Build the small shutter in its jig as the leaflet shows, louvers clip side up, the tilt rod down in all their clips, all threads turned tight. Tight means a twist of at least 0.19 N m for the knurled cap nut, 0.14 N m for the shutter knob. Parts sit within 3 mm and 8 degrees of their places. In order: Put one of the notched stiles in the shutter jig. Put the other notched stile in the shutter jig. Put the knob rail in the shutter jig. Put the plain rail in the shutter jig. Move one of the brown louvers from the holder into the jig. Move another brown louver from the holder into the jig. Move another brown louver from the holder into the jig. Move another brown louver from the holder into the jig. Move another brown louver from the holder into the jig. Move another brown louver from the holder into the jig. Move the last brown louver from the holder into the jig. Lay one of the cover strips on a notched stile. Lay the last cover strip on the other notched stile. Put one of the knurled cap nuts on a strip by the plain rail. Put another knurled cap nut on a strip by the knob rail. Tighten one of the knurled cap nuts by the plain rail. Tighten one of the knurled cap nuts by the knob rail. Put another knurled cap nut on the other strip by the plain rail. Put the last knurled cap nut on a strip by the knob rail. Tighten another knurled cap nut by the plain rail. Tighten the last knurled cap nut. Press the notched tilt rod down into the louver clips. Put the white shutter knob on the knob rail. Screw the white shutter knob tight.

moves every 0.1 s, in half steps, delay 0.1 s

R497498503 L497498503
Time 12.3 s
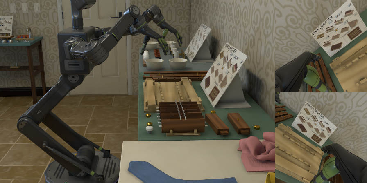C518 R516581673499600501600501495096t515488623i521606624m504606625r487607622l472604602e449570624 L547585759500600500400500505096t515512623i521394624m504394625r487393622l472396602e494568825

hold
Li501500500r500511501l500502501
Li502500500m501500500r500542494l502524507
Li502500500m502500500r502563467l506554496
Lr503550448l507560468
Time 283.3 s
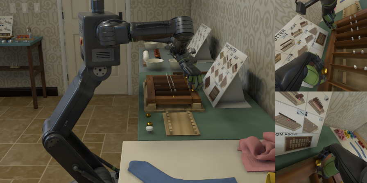C518 R567627669501600499573499432024t513526624i524566625m505565625r490543556l478542551e544542618 L570626733501600500427501568027t514474625i524432625m506434625r490458559l478460553e488572789

R499500498500426500500r500500505l500498505 L496498498500426500500r500500504l500500502e494512502
R499498498500422500500t501500500i500501500r500500503 L496498498500420500500r500500504l500500502
R496498498500418500500t501500500r500500502l500500502 L497498500500416500500
R496498498501412502500r500500502l501500502e479502419 L497496500502408499500r500500502
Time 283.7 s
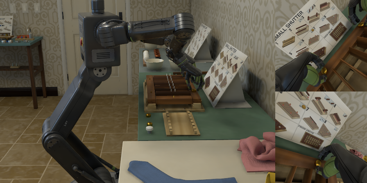C518 R567628669501600500599499484026t514526624i524567625m506568625r490541561l478539556e542539605 L569626733501600499401501516027t515474625i524433625m506433625r490460564l478460557e488575788

R499502498501400502500r500500502 L497500500503396500500l501500501
R499506498501394502500r500500502 L499504498501392502500r500500501l501500501
R499508498503396500500r500500502l500500502 L496508498501394502500e555524422
R499508498503410500500 L494512499503408500500l500500501
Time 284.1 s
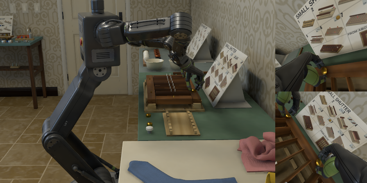C518 R567628669500600500587500548026t515526624i524567625m506568625r490541564l479539558e538538592 L569626733502600500412501452027t515474625i524433625m506433625r490459566l479460558e494580779

R500502500502446499500r500500502 L496506501503444500500
R501496502502482499500r500499501 L494502502501478502500
Rr500499501
hold
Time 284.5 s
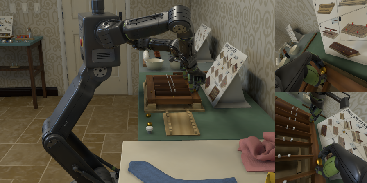C518 R567630669500600502559498581026t515526624i524567625m506568625r490541566l479539559e536532592 L569628733502600501442502419027t515474625i524433625m506433625r490460566l478460559e501583769

Rt500504500i500496500m500495500 Lt500494500i500505500m500505500
hold
Rt500504500i500496500m500495500 Lt500494500i500505500m500505500
Rt500499500i499500500m500495500 Lt500500499i499500500m500505500
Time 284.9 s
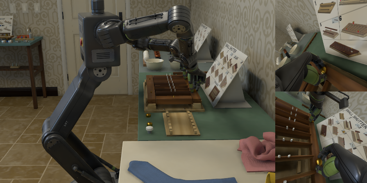C518 R567630669500600502559498581021t515528624i524565625m506564625r490540566l479539559e536532592 L569628733502600501442502419021t515471625i524435626m506436625r490460566l478460559e501583768

Rt500500499m500499500 Lm500506500
Rt500507498i499497499m500498498r500500499 Lt501493499i499505499m500502499
Rt501513497i500494499m500496498r500500497l501500497 Lt501486497i499508498m500503497r500500498l501500498
Rt501508498i500496499m500497498 Lt501484496i499509498m499504497r500500497
R498498501500506500500t501509498i500496499m500496499r500500497 L499498498500506500500r500500497l501500497
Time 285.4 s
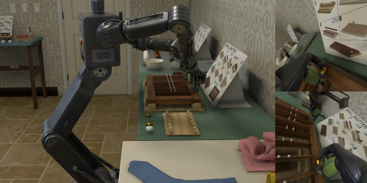C518 R567630669500600502559498581018t515529624i523564625m506562625r490540565l479539559e536532592 L569628733501600501442502419018t515470625i524436626m507439625r490460566l479460559e501583768

R497500503500536500500t501510497i499495498r500500497l501500497e502532486 L500498500500538500500m500505498r500500497
R497498503500572500500t501511497i499494498m500495498r500500497 L500498503498572501500i499509497m500506498r500500497l501500498
R498498501500592500500t502513497r500500497l500500498 L500498503498592501500t502485496i499510497r500500497l500500498
R500498500500606500500t503515496i499494498m499494497r500500497l500500498e526536551 L501500502499606498500m500507497r500500497l500500498e451470570
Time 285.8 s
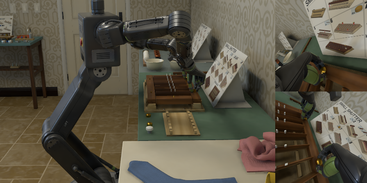C518 R567630669500600502584499554017t514530624i524563625m507562625r490540561l480539555e538541591 L569628733501600501416501445017t514469624i524436626m506439625r490460561l479460555e494581779

R500498500499606498500t503516495i499493498m499493497l500501498 L501498502499606498500t502482495m500507497l500500498
R501498502499596498500r500501498 L502498499497594500500t503481494i498510497r500499497l500499498e469464545
R503496500499586498500l500501499 L500500497497584500500l500499498
R502496499499580498500t504517495r499501499l500501499 L500498497499580498500
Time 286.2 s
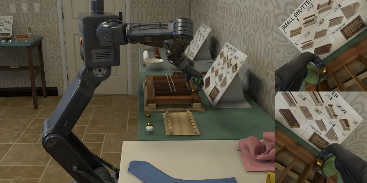C518 R567630669500600501599500483017t514530624i524562625m506561624r491540558l479540552e543546606 L569628734501600500401501517017t514469625i524437626m506439625r490459558l479460553e487573789

R502496499499576498500 L500498497499574498500r500499499l500499499
R503496497499572498500t505517495m500494498r500501499l500501499 L502498496500570500500
R503496497499572498500 L502498496500572500500
R503496497499574498500 L499498496500574500500r499499499
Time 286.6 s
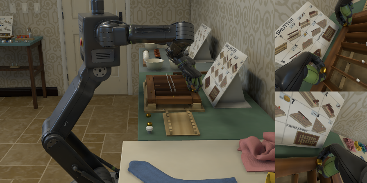C518 R567630669500600500575499433017t514529624i524562625m506561625r490541557l478541551e545552617 L570628734501600500425501566017t515469625i524436626m506439625r490458557l478459551e489571788

R503496497499576498500r499501499e501508553 L499498496499576498500
R502496496500584500500e501482558 L499500496500582500500
R503496495500596497500 L498500494500594500500
R503496495500582497500 L497498493500582500500
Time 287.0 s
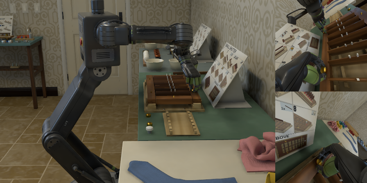C518 R566630669499600499532499405017t514530624i524562625m506561625r490542556l478541551e545551626 L570628733501600499468501595017t515469625i524436626m506440625r490458556l478458551e495573782

R503496495500542500500 L497498493500544500500
L496498495
Rt506517495r500501500
hold
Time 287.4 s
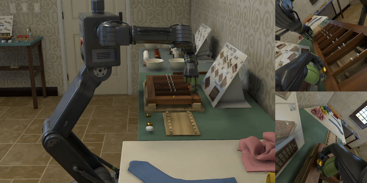C518 R567630669499600498495498400017t513530624i524562625m506561625r490542556l478541551e544554630 L570628733500600498505502600017t515469625i524437626m506440625r489458556l478458551e502573772

R503494495499498498500t504510497i499497499m500497498 L496498495501498502500t500490497i499506498m500504498
R503494495499494498500t500501500i500499500m500499500r500499500 L496496495501492502500t500499500i500501500m500501500
R503492495500474497500t500498500i500502500m500502500e502480496 L497494497503474500500t500502500i500498500m500498500
R502486496502444499500t500497500i500503500m500503500 L497490500502442499500t501503500i500495500m500496500
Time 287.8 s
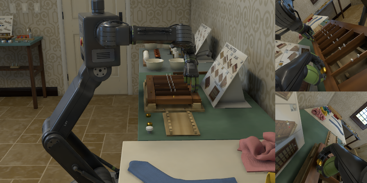C518 R567630669499600498497498400018t514529624i524562625m506561625r490543556l478541551e544554630 L570628733500600498502502600018t515471625i524437626m506440625r489458556l478458551e502573773

R500484497500424500500 L496486501502422499500t501503500i500495500m500493500r500501502l500500501
R499488498500420500500 L496488501500420500500t501502499m500495500r500500504
R499494498500422500500t500501500i500501500m500503500r500499502l500499501 L497494500500424500500i499500499r500501503l501502505e464482539
R499498498500424500500t501500500i500501500m500503500r500498503l501497503 L497496500500424500500t500500499r500501506l501501503
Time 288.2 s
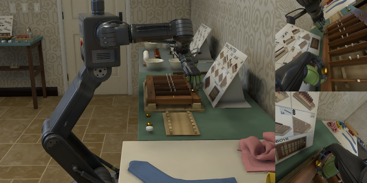C518 R567628669501600499553499415024t514526624i524565625m506564625r490542556l478541551e545545622 L570627733500600499447501585028t515475624i524431626m506433625r490458559l478459552e490572787

R499498498500428500500i500502500r500499506l500498505 L499496498499426498500t500499500i500501500l501503504e478494520
R496500498500430500500r500500504 L496498498500428500500r500501505l501502503
R497498500500428500500r500500503l500500502 L496498498500426500500r500500502
R499498498500422500500r500500502l501500502 L497496500500420500500r500500502
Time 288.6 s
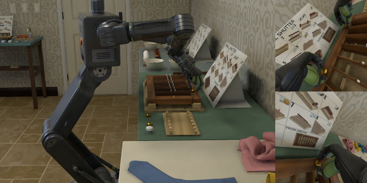C518 R567628669501600499587499450026t514526624i524567625m506567625r490540562l478539556e544541615 L570626733501600499414501551027t515474624i524432626m506433625r490460564l479462557e487571790

R499498498501418502500r500500502 L497498500500416500500l500499501
R496500498501410502500r500500502l501500502e478504412 L497498500502406499500
R497502497501398502500r500500502l500500502 L497500500503394500500l500499501
R497506497501394502500r500500502 L497504497501392502500
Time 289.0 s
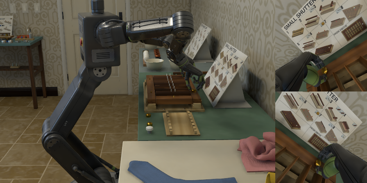C518 R567628669500600500598500521026t515526624i524567625m506567625r490540564l479539558e539539595 L569626734502600500402502479026t515474624i524433626m506433625r490460566l479461559e492577783

R499506498503402500500 L496508498501402502500
R499508498503414500500 L494510499503412500500
R500502500502446499500 L496506501503444500500e530510451
R501498502 L496502501501478502500
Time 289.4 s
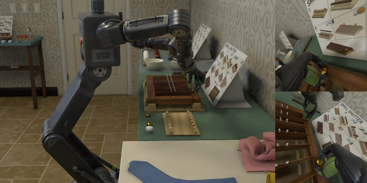C518 R567630669500600501561499579026t515526624i524567625m506567625r490540566l478539559e536532592 L569628733502600501438502422026t516474624i524433626m506433625r490460566l479461559e501582769

hold
L496500501
hold
hold
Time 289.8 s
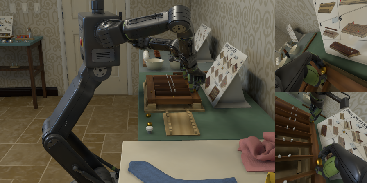C518 R567630669500600502559499581026t515526624i524567625m506567625r490540566l478539559e536532592 L569628733501600501442502419026t515474624i524433626m506433625r490460566l479461559e501582769

Rt500504500i500497500m500496500 Lt500496500i500506500m500504500
hold
Rm500496500 Lt499496500i500506499m500504500
Rt500504500i500502500m500496500 Lt499501500i499501499m500504500
Rt500499500m500495500 Lm500504500
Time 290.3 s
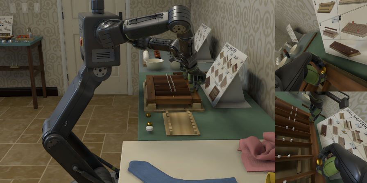C518 R567630669500600502559499581020t515529624i524566625m506563625r490540566l478539559e536532592 L569628733501600501442502419021t515472624i524436626m506438625r490460566l479461559e501582769

Rt500502499i499500500m500499499 Lt500501500m500505500
Rt501509498i499495500m500497498r500500498l501501499 Lt500494499i499504499m500501499
Rt502515496i499492499m500495497r500500497l501500497 Lt501488498i499507499m500503498r500500497l500500498
R497498503500516500500r500500497l501500497 L497498500500518500500t501487496i499507498m500504497l501500497
R497498503500552500500t501511497i500495498m500494498r500500497l501500497 L500498503500554500500t501489497i499507498m500505498r500500497
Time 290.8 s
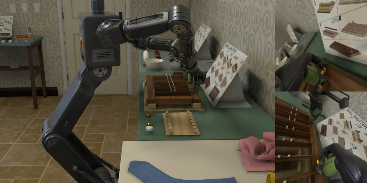C518 R567630669500600502560499580017t515531624i523565625m506562625r490540564l479539557e536534591 L569628733501600501440502420018t515470624i524436626m506439625r490460565l479461558e500581770

R498498501500582500500t502512497r500500497e508558494 L503498503500580500500i499508498r500500497l501499497
R500498503500598500500t502514496i499494498m500493497r500500497l500500498 L501498502497596500500t501489497r500500497e455474569
R500496503499606498500t503515495r500500497l500500498 L501498502497606500500t501486496m499505498r500500497l500500498
R501496502500602497500t503516495i499493498m499493497l500500498 L501498502499602498500t501488497r500499497l500500498
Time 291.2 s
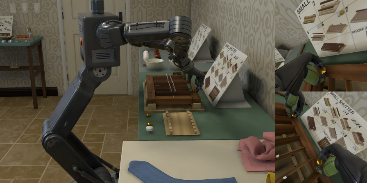C518 R567630669500600501596500529017t514531624i524564625m507562625r490540560l479539554e540544595 L569628734501600501404501471018t515470624i524437626m506439625r490460561l479460555e491577784

R501496502500592497500r500501497l500501498 L502498499499590498500t501486496l500500498e476462537
R503496500499584498500t504517495i499494499 L502498499498582501500t501484495i499509497m500506498r500499497l500499498
R503496500499576498500 L502498499498576501500
R503496500499572498500t505517495m500494498r500501499l500501499e512516560 L500498497499570498500r500499498l500499499
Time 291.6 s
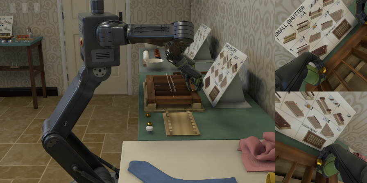C518 R567630669500600501595500470016t513530624i524563625m506561624r490541557l479540552e543548606 L570628733501600500405501530017t515470624i524437626m506440625r490459558l479460553e488571789

R504496499499570498500 L500498497499568498500i498509497l500499499
R504496499499572498500 L500498497499570498500
R503496497499572498500r499501499l500501499e503516552 L499498496500572500500r500499499
R503496497499574498500e502500550 L499498496500574500500e533532458
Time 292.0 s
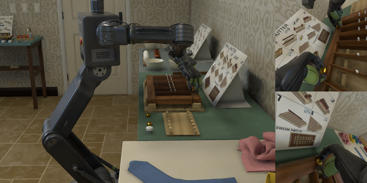C518 R567630669500600499562499421016t513530624i523563625m506561625r490542557l478541551e545553621 L570628734501600499438501578017t515470624i524436625m506440625r490458556l478458551e491571786

R505496496502586499500e500490554 L499498496500586500500t501486496m500504498r500499499
R505494496500600497500 L498498494500598500500t501488497i499509498
R505494496499574498500 L498496494500574500500t501489497i499508498m500503499
R503496495500532500500t507518495r500501500 L496498495500532500500
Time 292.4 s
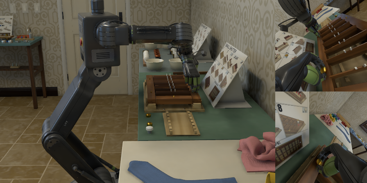C518 R567630669499600498502498400017t513530624i523563625m505561625r490542556l478542550e544554630 L570628733500600498498502600017t515470624i524437626m506440625r490457556l478458551e502573773

Lt501486496i499508497
R502494496500502497500 Lt501484495i499509497m500504498
L497498497t501483495m500505498
Rt505515496i499494498m500494498 Lt502485496i498508498m500505498
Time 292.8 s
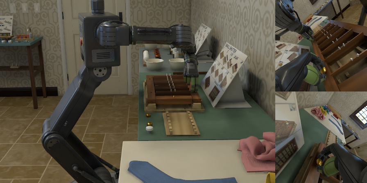C518 R566630669499600498495498400016t514531624i524564625m505561625r490543556l478542550e544555630 L570629733500600498505502600017t514470624i524437625m506440625r490457556l478458551e503573772

R505494493500496500500t502507498i499497499m500497499 L497496497500496500500t501493498i499503499m500502499
R505494493500490500500t500499500i500501500m500501500 L497496497500490500500t500501500i500499500m500499500
R503490495500466497500t500498500i500503500m500503500 L499492498502464499500t500503500i500497500m500497500
R502486496500436497500t501497500i500505500m500504500 L498486501503434500500t500503500i500496500m500496500
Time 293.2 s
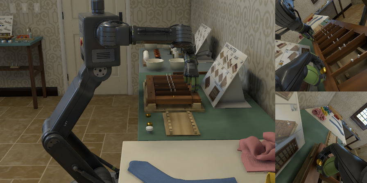C518 R567630669499600498502498400020t513528625i523564625m505562625r490543556l478542550e545553628 L570628733500600498498502600020t514473624i524436625m506439625r490457556l478458551e500574776

R500486497500420500500i500503500 L497486503500420500500
R499490498498418501500 L496492501500418500500t501500500m500496500r500502502l500501502
R497494500500420500500m500502500r500499501l500499501 L497494500500420500500t501500500m500497500r500501503l500501503
R499498498500424500500r500500503l501497503 L499496498500422500500r500502507l501503504e470496527
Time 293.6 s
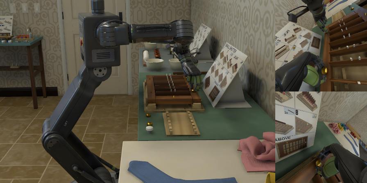C518 R567628669500600499551499414025t514526624i523568625m505565625r490543556l478542550e545548623 L570626733500600499449501586026t514474624i524433625m506435625r490458556l478459551e491574785

R499498498500426500500m501502500r500499504l500499504 L499496498499424498500m500499500l501501505
R499498498500426500500r500497504l501498504 L496498498500426500500
R497498497501424502500r500498505l501499505e489474445 L494500499500422500500r500500502l500500503
R496498498501418502500r500500504 L497498500500416500500r500500502
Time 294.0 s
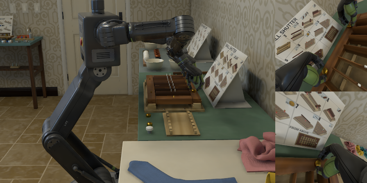C518 R568627669501600499590499457026t515526624i523567625m506567625r490541560l478540554e544542613 L570626733501600499410501544027t515474624i524433625m506433625r490460563l479461557e487573789

R497500500501412502500r500501503l500501503e480492421 L497496500500408500500r500500502l500500502
R497502500503402500500r500500502l500500502e473506409 L497500500503398500500r500500502
R499502498502392499500 L497504497503390500500
R499506496502396499500r500499501 L497504497503394500500
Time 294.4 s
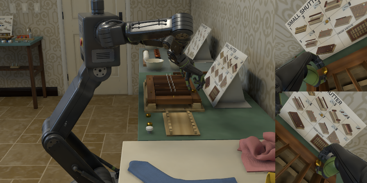C518 R567628670500600501594500533027t515526624i523567625m506568625r490541565l478539559e538539593 L569627734502600500406502467027t515474624i524433625m506433625r490460566l478461559e494580780

R499510498501404502500r500500501 L496510498501404502500
R500506500503434500500r500500501 L496508501501430502500
R504496502502472499500 L494504502501468502500
R498496501
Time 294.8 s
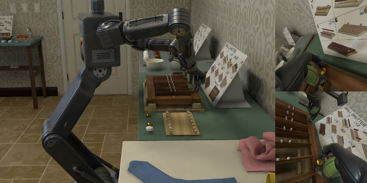C518 R567630669500600502559498581026t515526624i523567625m506568625r490540566l479539559e536532592 L569628733502600501441502419027t515474624i524433625m506433625r490460566l478461560e500584768

hold
hold
hold
Rt500505500i500496500m500495500 Lt500495500i500505500m500504500
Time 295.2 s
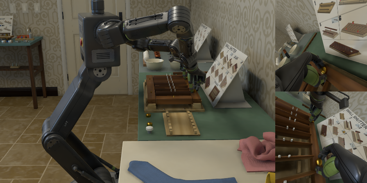C518 R567629669500600502559499581026t515526624i523567625m506568625r490540566l479539559e536532592 L569628733501600501441502419027t515474624i524433625m506433625r490460566l478461560e500584768

hold
R498498501t500505500i500496500m500495500 Li500505500m500504500
Rt500499500i500501500m500495500 Lt500501500i500501500m500504500
Rt500501500i500499500m500499500 Lm500504501
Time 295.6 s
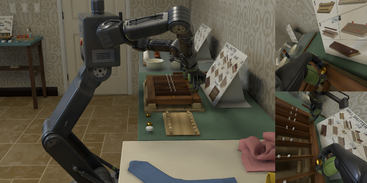C518 R567630669500600502559499581020t515528625i523565625m506562626r490540566l479539559e536532592 L569628733501600501441502419021t515472625i524436626m506438625r490460566l478461560e500584768

Rt501508498i500496499m500497499r500500499l500501499 Lm500504500
Rt501514496i499494498m500496497r500500497l501500497 Lt501495499i499504499m500501499
Rt501509497i500496499m500497498l501501497 Lt501489497i499507498m500503497r500500498l501500498
R497498503500508500500t501510497m500497498r500500497 L497498500500508500500m500503498r500500497
R497500503500540500500t501511497i499495499m499496499r500500497l501501498e502538483 L498498501500540500500t501489497i499507498m500504498l501500497
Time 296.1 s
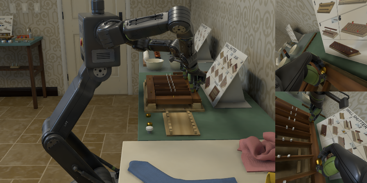C518 R567630669500600502561499579018t515530624i524564625m507562625r490540563l479540556e536533591 L569628733501600501439502421018t515470624i524437626m506439625r490460564l479461558e500584769

R497498503500574500500t502514496i499494498m499495498l500500498 L501496502500574500500i499508497m500505498r500500497
R498498501500594500500t503515496i499494498m500494498r500500497l500500498e517550517 L501496502499594498500i499508498r500500497l500500498e457474571
R501498502502606499500t504516496i499493498l500500498 L501498502497606500500t501489497r500500497l500500498
R501496502500604497500t504517495i499492498m500494498r500501497l500501498 L501496502497604500500r500500497l500500498
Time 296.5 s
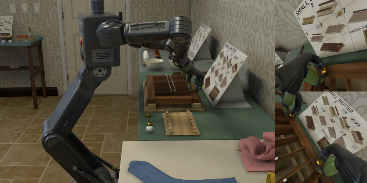C518 R567630669500600502597500525016t513530624i524563625m506561624r490540560l479540554e539544594 L569628734501600501403501475017t515470624i524437626m506440624r491460561l479460555e491579783

R501496502499594498500i499493498l500501498e527520581 L502496499499592498500t502487497i498508498l500499498e473462543
R501498502499586498500t505518494r500501498l500501498 L500498497499584498500t502485496i498510497m500506498r500499497l500499498
R503496500499580498500 L500496497497578500500t502484496l500499498
R503496500499574498500 L502496496497572500500l500499498
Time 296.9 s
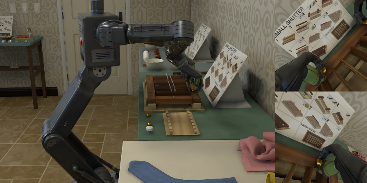C518 R567630669500600501592500461016t513530624i524562625m506560625r490541557l478541551e544548609 L570628734501600500408501539017t515470624i524437626m506440625r491459557l479459553e487573789

R504496499499572498500t506518495m500495498r500501499l500501499 L502496496499572498500t502484495r499499499
R504496499499574498500 L500498497500572500500
R504496499499576498500e503520552 L499498496500574500500
R503496497499576498500e502500557 L499498496500578500500r500498499
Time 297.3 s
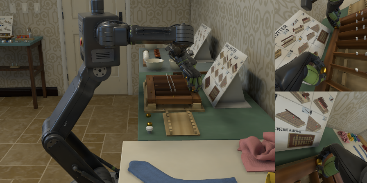C518 R567630669500600499558499418016t513530624i524562625m506560625r490542556l478542551e545553620 L570628733501600499442501581016t515470624i524437626m506441625r490459557l478459551e491572786

R505496496499586498500e501486558 L499498496500586500500
R505496496500600497500t507518495i498494498r499501499 L496498495500598500500
R505494496500578497500 L498496494499576498500
R506496495500536500500 L498496494500536500500
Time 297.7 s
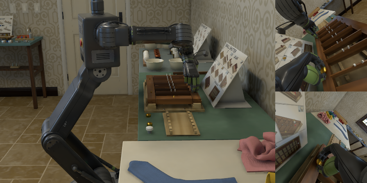C518 R566630669499600499499499400016t513530624i523562625m506561625r490543556l478542551e545554629 L570629733500600498501502600016t515470624i524437626m506441625r490457556l478459551e502574773

hold
R503496495500502497500t508518494
hold
Rt508517495 Lt501485496m500504498
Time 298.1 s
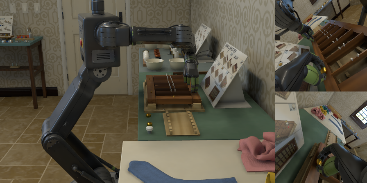C518 R566630669499600499495499400016t514530624i523563625m506561625r490543556l478542550e545555630 L570628733500600498505502600016t515470624i524437626m506441625r490457556l478459551e503573772

R506494495499498498500t503508498i500497499m500497499 L496496498500496500500t500493498i499505498m500502499
R506494495499492498500t499500500i500500499m500501500 L496496498500490500500t500501500i500499500m500499500
R505490493500468497500t499498500i500502500m500503500 L499492498502468499500t500502500i500497500m500498500
R503486495500438497500t500496500i500504500m500504500 L499486498502436499500t501504500i500495500m500496500
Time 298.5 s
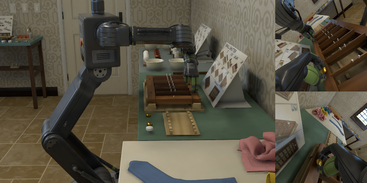C518 R567629669499600499506499400021t512527625i523564624m506563625r490543556l478542550e545553628 L570628733500600498494502600021t514473624i524436626m506439625r490457556l478459551e500574775

R500486497500420500500i500503501 L497486503502420499500
R499490498500420500500i500501500e499460467 L494492502502418499500t501501500i500497500m500495500r500501501l500500501
R499494498500420500500t501500500m500502500r500498502l500499502e498464463 L497494500500420500500t500499500i500499500r500502504
R499496498500424500500m500502500r500499504l500499503 L499494498499424498500t500499500m500497500r500501503l501502505
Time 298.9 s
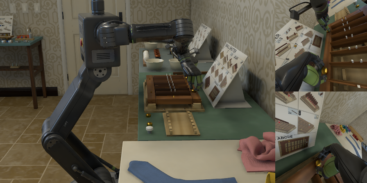C518 R567628669501600499556499417025t513525624i523566625m506565625r490543556l478542551e545547623 L570626733501600500443501582027t515475624i524432626m506435625r490458557l478459552e492573785

R499500498500426500500t502500500i500501500r501497505l501498506 L499498498499426498500i500501500r500501506l500501503e480500516
R499498498500426500500i500501501m500501500r500499506l501499503 L496498498500426500500r500501505l501502504
R496498498500424500500l501498504 L494498499500422500500r500500504l501502503
R496498498500420500500r500501503 L497498500500416500500r500500502l501501503
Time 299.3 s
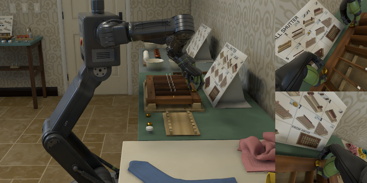C518 R567628669501600500595499468027t515526624i523567626m506567625r490540563l478540556e543540610 L570626734501600500405501533027t515474624i524432626m506433625r490459564l479461557e487573789

R496498498501416502500r500500502l501499503 L499498498500412500500r500500502
R499500498501404502500r500500502e474504410 L497498500500402500500
R499502498503394500500 L496502498501392502500l500499501
R497506497503396500500r500500501 L497506497503394500500
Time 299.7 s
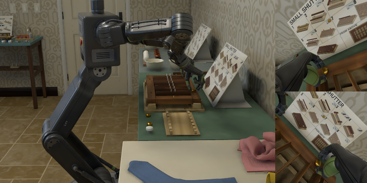C518 R567628669500600501596500530026t515526624i523567626m506567625r490540565l479539559e540539598 L569626734502600499404501471027t515474624i524433626m506433625r490459565l479461559e490577784

R499508498502404499500l500500501 L496508498503402500500l500500501e553524422
R500506500502426499500 L494510499501424502500e541512436
R503500500503464500500 L496504501501462502500e521508462
L495500504501488502500
